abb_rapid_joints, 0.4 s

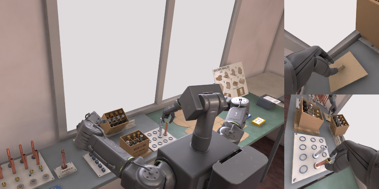R joints 103 72 -111 97 110 -47 -29, 526 -325 110, 0 0 -100, 70 71 0, 13, tips 12 22 104, 13 57 105, 6 37 62, -9 34 56, -18 33 50. L joints 97 16 -123 59 70 -41 70, 724 125 64, 10 0 -100, -99 -10 -10, 9, tips 13 -24 105, 13 -54 106, 6 -36 63, -8 -34 56, -18 -33 50. Torso joints 655. Base. Camera -349 621 952, 68 -57 -46, -61 -79 8
T_ROB_R: MoveAbsJ [102.8,72.2,-110.6,97.5,109.8,-47.2,-28.9], vmax, fine, tool0;
T_ROB_R: g_MoveTo 12.6;
T_ROB_R: Set_thumb [12.4,21.7,104.2];
T_ROB_R: Set_index [12.8,57.2,105.1];
T_ROB_R: Set_middle [5.5,36.6,62.3];
T_ROB_R: Set_ring [-8.6,33.9,55.7];
T_ROB_R: Set_little [-18.2,33.2,49.5];
T_ROB_L: MoveAbsJ [96.7,15.7,-123.5,59.2,69.6,-41.2,69.6], vmax, fine, tool0;
T_ROB_L: g_MoveTo 8.5;
T_ROB_L: Set_thumb [12.6,-24.1,104.6];
T_ROB_L: Set_index [12.7,-54.0,105.6];
T_ROB_L: Set_middle [5.6,-36.4,62.7];
T_ROB_L: Set_ring [-8.2,-34.0,55.8];
T_ROB_L: Set_little [-18.0,-32.8,50.5];
Set_torso [655.3];
Set_base [0.0,0.0,0.0];

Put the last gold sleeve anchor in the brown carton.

T_ROB_R: MoveAbsJ [101.2,72.2,-110.9,97.5,109.5,-45.4,-29.4], vmax, fine, tool0;
T_ROB_R: g_MoveTo 12.0;
T_ROB_R: Set_thumb [12.5,22.5,104.2];
T_ROB_R: Set_index [13.0,56.4,105.0];
T_ROB_R: Set_middle [5.5,36.7,62.4];
T_ROB_R: Set_ring [-8.6,33.0,55.3];
T_ROB_R: Set_little [-17.9,33.2,49.6];
T_ROB_L: MoveAbsJ [96.8,15.7,-123.5,59.3,69.6,-41.2,69.6], vmax, fine, tool0;
T_ROB_L: Set_thumb [12.5,-23.8,104.9];
T_ROB_L: Set_index [12.3,-54.1,105.8];
T_ROB_L: Set_middle [5.6,-36.5,62.8];
T_ROB_L: Set_ring [-9.0,-34.0,55.3];
T_ROB_L: Set_little [-17.8,-33.0,50.8];
